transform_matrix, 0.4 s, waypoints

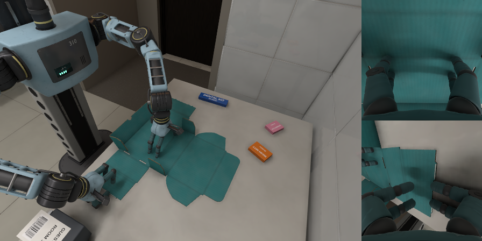R 502 -252 7, 1 57 -82, -1 -82 -57, 25, tips 19 -20 109, 19 22 109, -19 22 109, -19 -19 109. L 560 -1 14, 0 0 -100, -1 -100 0, 112, tips 19 65 131, 19 -67 131, -19 -67 131, -19 65 131. Base. Camera 866 -424 684, -33 61 -72, 86 51 4
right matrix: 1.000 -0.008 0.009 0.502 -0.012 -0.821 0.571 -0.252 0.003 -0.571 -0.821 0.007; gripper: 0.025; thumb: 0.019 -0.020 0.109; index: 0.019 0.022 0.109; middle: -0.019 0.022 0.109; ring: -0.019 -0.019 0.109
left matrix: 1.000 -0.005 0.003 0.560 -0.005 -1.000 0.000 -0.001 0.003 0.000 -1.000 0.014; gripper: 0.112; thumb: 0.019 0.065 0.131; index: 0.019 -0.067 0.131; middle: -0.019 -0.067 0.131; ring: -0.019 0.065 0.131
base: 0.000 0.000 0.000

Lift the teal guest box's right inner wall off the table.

right matrix: 1.000 -0.009 0.003 0.503 -0.009 -0.814 0.580 -0.244 -0.003 -0.580 -0.815 0.009; gripper: 0.023; thumb: 0.019 -0.019 0.108; index: 0.019 0.021 0.109; middle: -0.019 0.019 0.110; ring: -0.019 -0.020 0.109
left matrix: 1.000 -0.004 -0.003 0.559 -0.004 -1.000 -0.003 -0.001 -0.003 0.003 -1.000 0.005; gripper: 0.101; thumb: 0.018 0.064 0.132; index: 0.019 -0.058 0.134; middle: -0.019 -0.059 0.134; ring: -0.019 0.058 0.134
base: 0.000 0.000 0.001
